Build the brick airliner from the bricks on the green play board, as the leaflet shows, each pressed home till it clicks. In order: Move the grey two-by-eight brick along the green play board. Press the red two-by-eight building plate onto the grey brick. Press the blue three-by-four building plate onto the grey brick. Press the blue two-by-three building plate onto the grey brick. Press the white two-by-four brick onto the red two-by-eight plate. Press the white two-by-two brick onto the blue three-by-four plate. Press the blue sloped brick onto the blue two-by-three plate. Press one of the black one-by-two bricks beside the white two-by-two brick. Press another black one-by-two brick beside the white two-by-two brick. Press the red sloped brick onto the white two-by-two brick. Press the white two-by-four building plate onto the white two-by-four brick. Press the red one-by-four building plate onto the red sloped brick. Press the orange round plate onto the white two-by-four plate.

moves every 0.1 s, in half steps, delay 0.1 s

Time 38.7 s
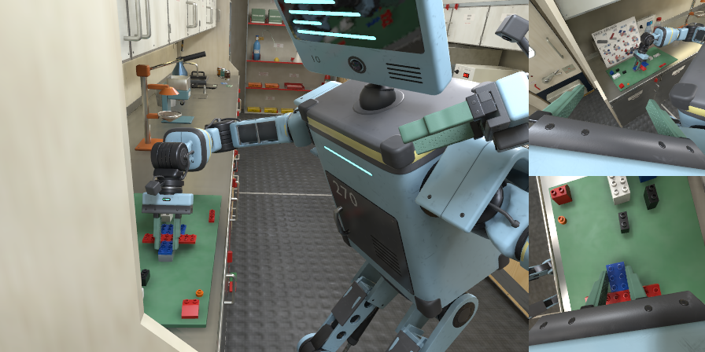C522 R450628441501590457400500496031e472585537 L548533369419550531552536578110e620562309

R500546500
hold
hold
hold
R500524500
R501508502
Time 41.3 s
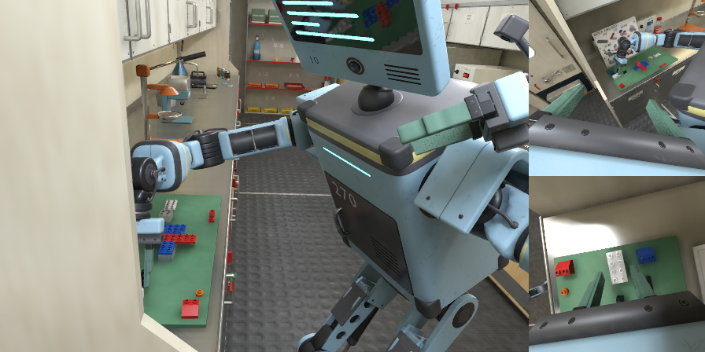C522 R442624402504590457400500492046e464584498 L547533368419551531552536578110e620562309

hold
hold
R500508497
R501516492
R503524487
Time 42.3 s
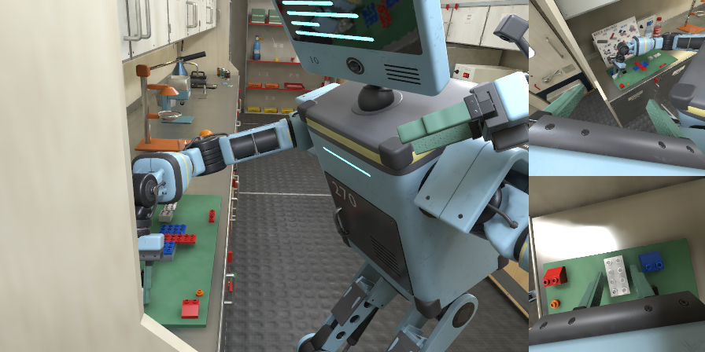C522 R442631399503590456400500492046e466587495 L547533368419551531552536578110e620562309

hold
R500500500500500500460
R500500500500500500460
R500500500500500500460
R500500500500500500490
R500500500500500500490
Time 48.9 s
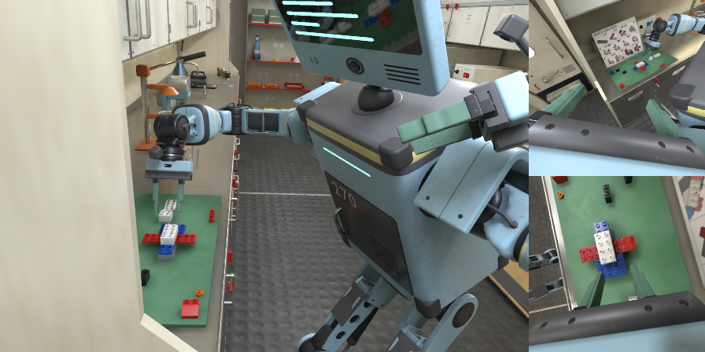C522 R445617467500590457400500499045e482577557 L547533368419551531552536578110e620562309

R474510587503504500500e539484543
R478518573503504500500e531484534
R485528554e524496522
R492528531502502499500e513504510
R496526511e507504505
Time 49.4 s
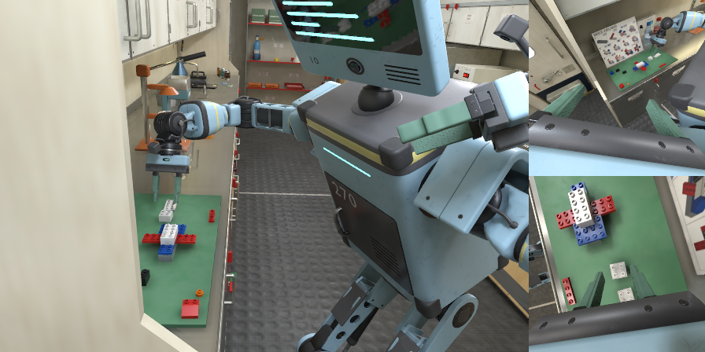C522 R439621488499591459400500502045e491573567 L547533369419551531552536578110e620562309

Re501504502
R500504500
hold
hold
R500508494
R501516489
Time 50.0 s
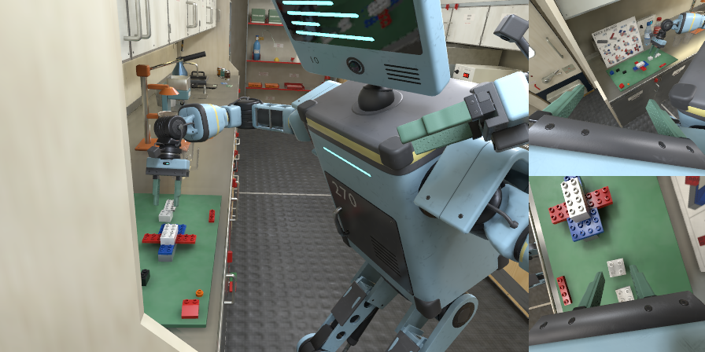C522 R439624489499591459400500503045e492574567 L547533369419551531552536578110e620562309

R501524486
R500526487
R499522493
R500516497
R500508497
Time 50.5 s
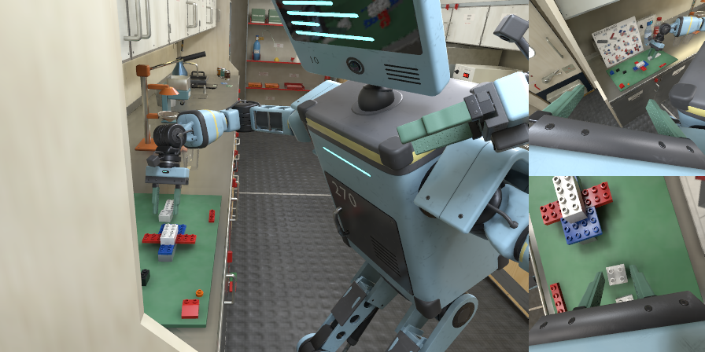C522 R439630486499591459400500503045e490576566 L547533368419551531552536578110e620562309

hold
R500500500
R500500500498500501460
R500500500498500501460
R500500500500500500460
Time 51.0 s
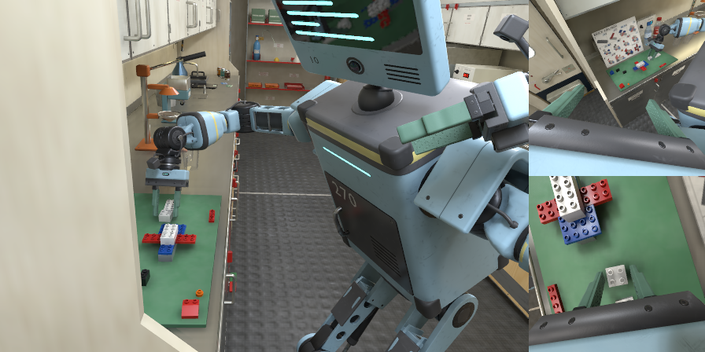C522 R439631486499591459400500503044e490576566 L547533368419551531552536578110e620562309

R500500500500500500469
R500500500
hold
hold
R503488497
R505476491
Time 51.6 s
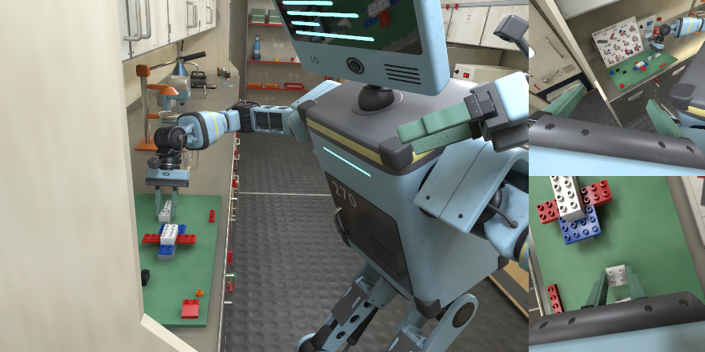C522 R439631486499591459400500503030e491576566 L547533368419551531552536578110e620562309

R514464467500496500500
R525456443502494499500
R533450428502492499500
R534454425500492500500e465498464
R528480437498494501500
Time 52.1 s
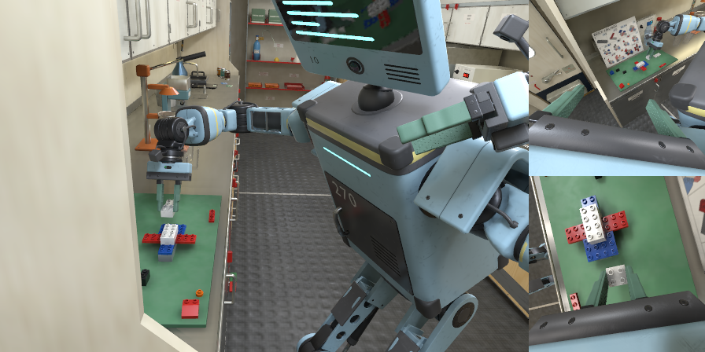C522 R444621475501591459400500499030e486576561 L547533368419551531552536578110e620562309

R521506456500496500500
R512522477
R502526493
R500518500
hold
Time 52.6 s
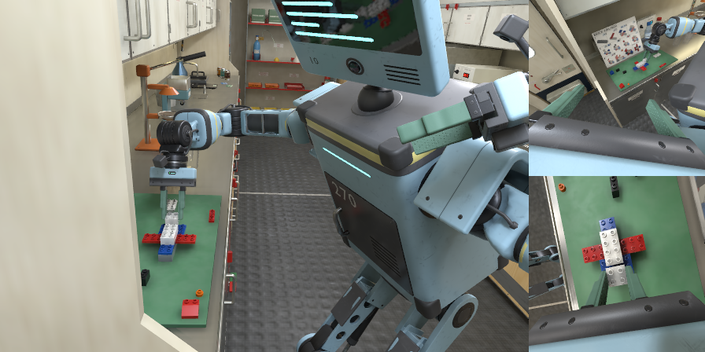C522 R448621465502591459400500496030e481578556 L547533368419551531552536578110e620562309

hold
R500502497
R503502495497498500500
R503502495
R500502497
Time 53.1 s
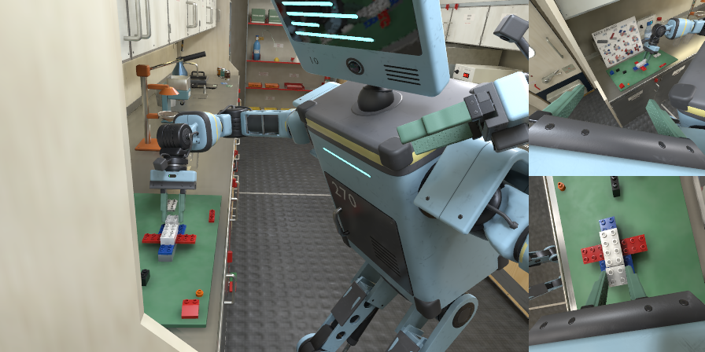C522 R449623464502591458400500495030e481579556 L547533368419551531552536578110e620562309

R499504498
R500504500
R500504500
R500506500
R500516500
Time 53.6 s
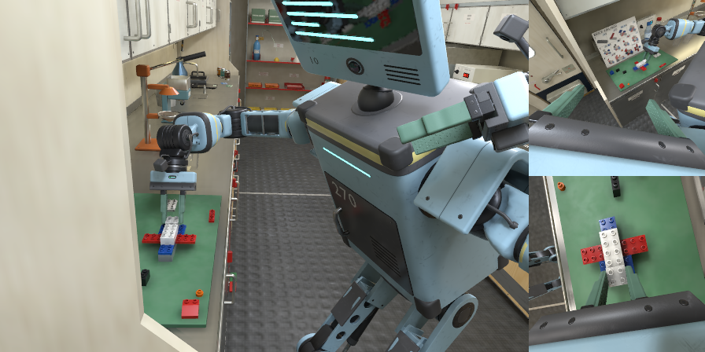C522 R449623464502591458400500495030e481579556 L547533368419551531552536578110e620562309

R500522500
R500528500
R500532500
R500534500
hold
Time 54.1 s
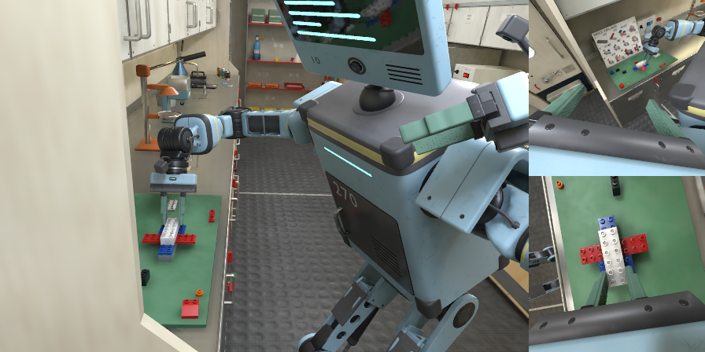C522 R449624464502590457400500495030e482580556 L548533369419550531552536578110e620562309

hold
R501518502
R501506502
R500502500
R500502500504500499510
R500502500503500500507
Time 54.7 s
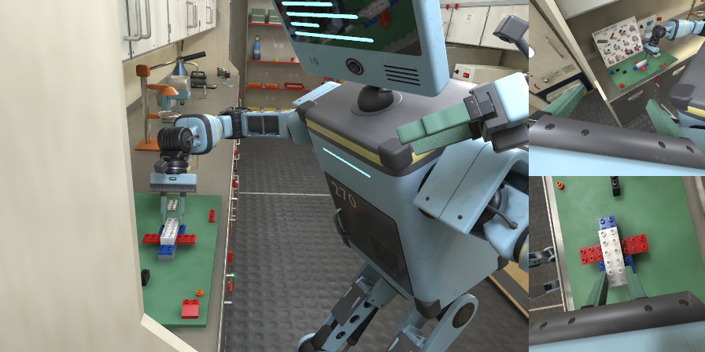C522 R449624464502590457400500495030e482580556 L547533368419551531552535578110e620562309

hold
hold
R501498502
R501486502
R500474497
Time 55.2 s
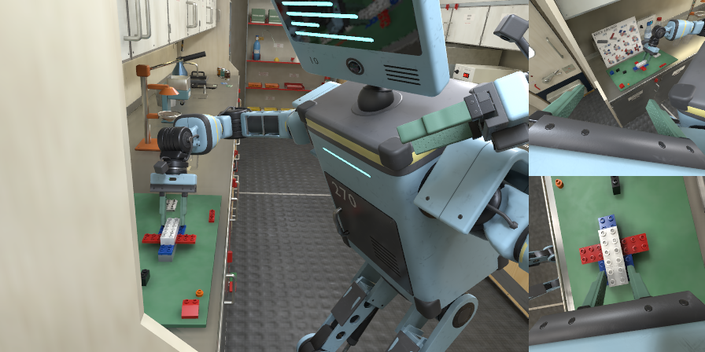C522 R449624464502591458400500495037e482580556 L547533368419551531552536578110e620562309

R495462481
R489460462
R479474434
R471492409499498498508
R468502396497498500500
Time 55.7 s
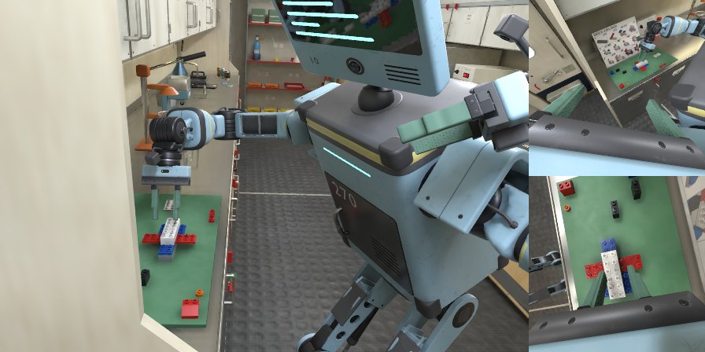C522 R445616453502591458400500495038e476579548 L547533369419551531552536578110e620562309

R468504396e460504403
R468502396498498501500
R468500396
R468504396
R468502396498500501500
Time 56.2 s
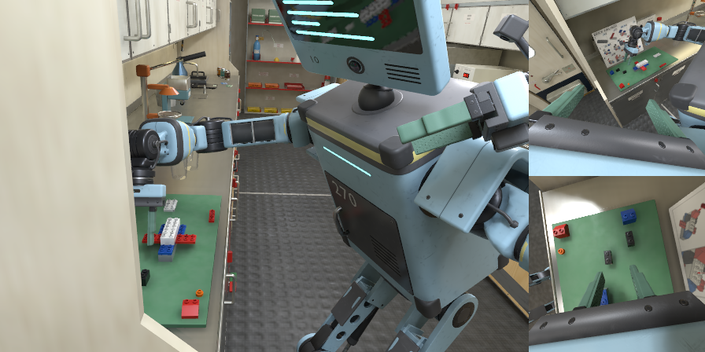C522 R436617425504590457400501493045e465581521 L547533368419551531552536578110e620562309

R468502396496498501500
R468502399
R472514414
R477526436498500501500
R486534465
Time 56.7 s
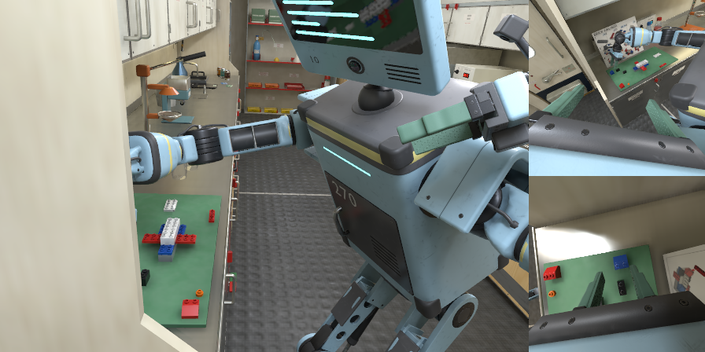C522 R428619399505589455400501492045e464579492 L547533368419551531552536578110e620562309

R493532488
R497520500
hold
hold
R500508497
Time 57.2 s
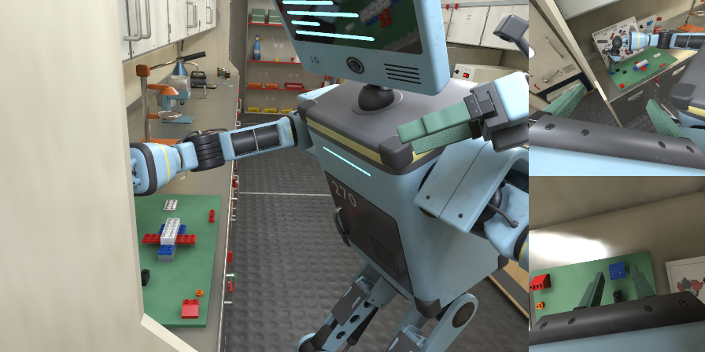C522 R427624396504589455400501492045e466581486 L547533369419551531552536578110e620562309

R501516492
R503522487498500501500
R503524487
R501522492
R499516496
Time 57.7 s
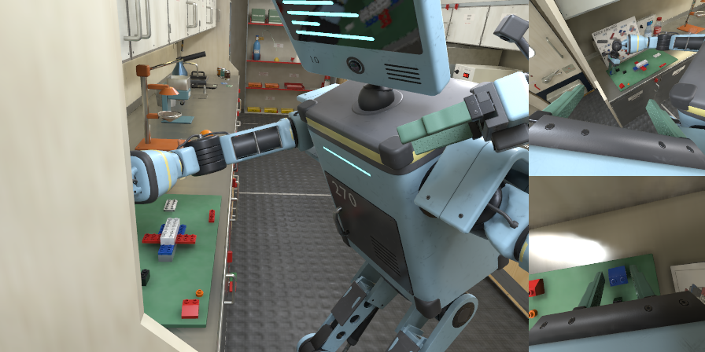C522 R428629394504589454400500492045e466583484 L547533368419551531552536578110e620562309

hold
R500504500
R500500500501500502460
R500500500501500502460
R500500500500500500460
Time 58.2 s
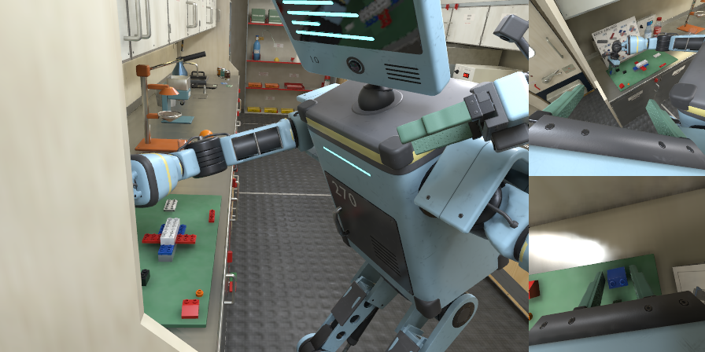C522 R427631394503589455400499492037e467583483 L547533368419551531552536578110e620562309

R500500500500500500469
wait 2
R500490500
R501476502
R506460510
R513454525
